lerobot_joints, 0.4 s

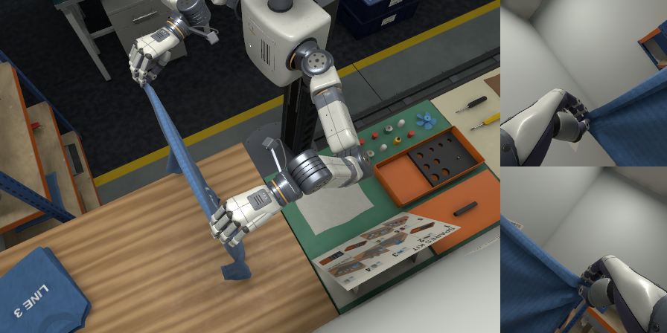R joints 121 16 -79 104 47 -84 78, 549 70 1449, 64 13 -76, 74 16 65, 0, tips 16 47 121, 20 62 126, 3 59 125, -13 53 122, -28 55 109. L joints 78 68 -24 82 75 -65 -2, 610 517 1449, 65 -6 -76, -75 7 -65, 0, tips 18 -45 121, 22 -60 126, 4 -59 125, -12 -53 122, -28 -55 109. Torso joints 788. Base. Camera 655 737 2201, -22 -36 -91, -81 58 -4
{"right_j1.pos": 120.5, "right_j2.pos": 15.9, "right_j3.pos": -78.9, "right_j4.pos": 103.6, "right_j5.pos": 47.3, "right_j6.pos": -84.5, "right_j7.pos": 77.9, "right_grip.pos": 0, "right_thumb_x.pos": 16.3, "right_thumb_y.pos": 47.2, "right_thumb_z.pos": 121.2, "right_index_x.pos": 20.0, "right_index_y.pos": 62.1, "right_index_z.pos": 126.4, "right_middle_x.pos": 3.4, "right_middle_y.pos": 58.6, "right_middle_z.pos": 125.5, "right_ring_x.pos": -12.5, "right_ring_y.pos": 52.9, "right_ring_z.pos": 121.9, "right_little_x.pos": -28.0, "right_little_y.pos": 54.7, "right_little_z.pos": 109.0, "left_j1.pos": 77.7, "left_j2.pos": 67.7, "left_j3.pos": -23.6, "left_j4.pos": 81.8, "left_j5.pos": 74.5, "left_j6.pos": -65.2, "left_j7.pos": -2.2, "left_grip.pos": 0, "left_thumb_x.pos": 17.5, "left_thumb_y.pos": -44.9, "left_thumb_z.pos": 121.4, "left_index_x.pos": 22.3, "left_index_y.pos": -60.0, "left_index_z.pos": 125.5, "left_middle_x.pos": 4.1, "left_middle_y.pos": -58.7, "left_middle_z.pos": 125.4, "left_ring_x.pos": -12.3, "left_ring_y.pos": -53.0, "left_ring_z.pos": 121.7, "left_little_x.pos": -27.6, "left_little_y.pos": -55.0, "left_little_z.pos": 109.0, "t1.pos": 788.0, "forward.pos": 0.0, "left.pos": 0.0, "turn_left.pos": 0.0}

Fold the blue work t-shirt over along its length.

{"right_j1.pos": 120.7, "right_j2.pos": 14.8, "right_j3.pos": -79.5, "right_j4.pos": 96.1, "right_j5.pos": 43.3, "right_j6.pos": -80.9, "right_j7.pos": 74.6, "right_grip.pos": 0, "right_thumb_x.pos": 18.9, "right_thumb_y.pos": 69.1, "right_thumb_z.pos": 109.3, "right_index_x.pos": 19.8, "right_index_y.pos": 40.6, "right_index_z.pos": 117.9, "right_middle_x.pos": 4.4, "right_middle_y.pos": 50.0, "right_middle_z.pos": 121.6, "right_ring_x.pos": -12.5, "right_ring_y.pos": 53.1, "right_ring_z.pos": 121.9, "right_little_x.pos": -27.9, "right_little_y.pos": 54.7, "right_little_z.pos": 109.0, "left_j1.pos": 85.0, "left_j2.pos": 59.9, "left_j3.pos": -26.0, "left_j4.pos": 74.3, "left_j5.pos": 68.0, "left_j6.pos": -63.6, "left_j7.pos": -3.9, "left_grip.pos": 0, "left_thumb_x.pos": 19.2, "left_thumb_y.pos": -66.7, "left_thumb_z.pos": 110.4, "left_index_x.pos": 20.3, "left_index_y.pos": -41.7, "left_index_z.pos": 118.1, "left_middle_x.pos": 4.7, "left_middle_y.pos": -50.0, "left_middle_z.pos": 121.3, "left_ring_x.pos": -12.3, "left_ring_y.pos": -53.4, "left_ring_z.pos": 121.8, "left_little_x.pos": -27.6, "left_little_y.pos": -54.9, "left_little_z.pos": 109.0, "t1.pos": 788.0, "forward.pos": 0.1, "left.pos": 0.0, "turn_left.pos": 0.0}
